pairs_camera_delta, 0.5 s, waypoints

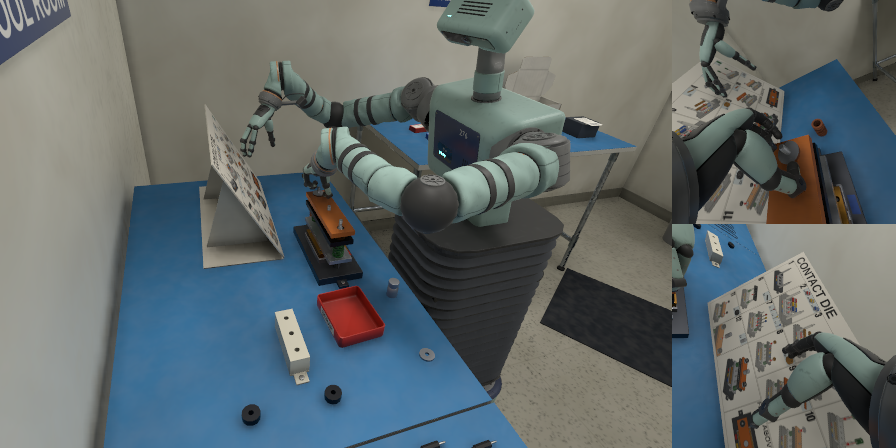R -208 -208 1109, -8 85 53, -58 39 -71, 81, tips 12 -11 103, 20 87 105, 6 90 105. L -46 -78 1031, 7 76 65, 70 42 -57, 25, tips 14 -14 91, 13 -65 91, 5 -37 62. Base. Camera 619, 7 -84 -53

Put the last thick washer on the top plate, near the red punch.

R: position x=+0 y=+0 z=+0 thumb thumb_x=+0 thumb_y=+0 thumb_z=+0 index index_x=+0 index_y=+2 index_z=-1 middle middle_x=+0 middle_y=+0 middle_z=+0 | L: position x=+16 y=-10 z=-36 rotation rx=-0.5 ry=+0.9 rz=+1.3 grip=+1 thumb thumb_x=+0 thumb_y=+1 thumb_z=+0 index index_x=+0 index_y=-1 index_z=+0 middle middle_x=+0 middle_y=+0 middle_z=+0 | base forward=+0 left=+0 turn_left=+0.0
